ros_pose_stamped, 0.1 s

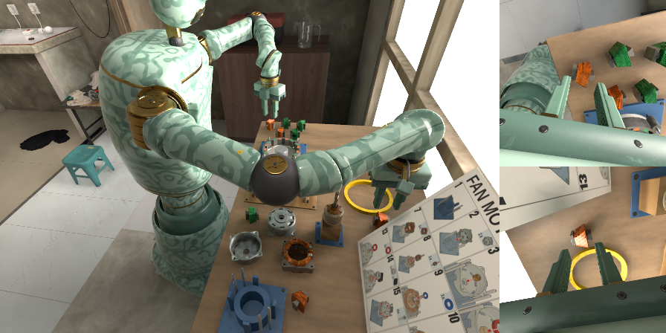R 638 -307 87, 0 0 -100, -99 12 0, 34. L 367 182 74, 0 0 -100, 82 -58 0, 34. Base. Camera 357 -752 593, -7 76 -64, 100 4 -7
right_pose: {position: {x: 0.6379, y: -0.3070, z: 0.0873}, orientation: {x: -0.663, y: 0.748, z: 0.003, w: 0.000}}
right_gripper: {position: 0.0341}
left_pose: {position: {x: 0.3671, y: 0.1823, z: 0.0738}, orientation: {x: 0.888, y: 0.461, z: -0.001, w: 0.001}}
left_gripper: {position: 0.0338}
base: {forward: 0.0000, left: 0.0000, turn_left: 0.000}

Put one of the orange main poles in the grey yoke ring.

right_pose: {position: {x: 0.6394, y: -0.3071, z: 0.0746}, orientation: {x: -0.664, y: 0.747, z: 0.001, w: 0.003}}
left_pose: {position: {x: 0.3671, y: 0.1833, z: 0.0734}, orientation: {x: 0.888, y: 0.460, z: 0.000, w: 0.000}}
base: {forward: 0.0002, left: -0.0002, turn_left: 0.000}
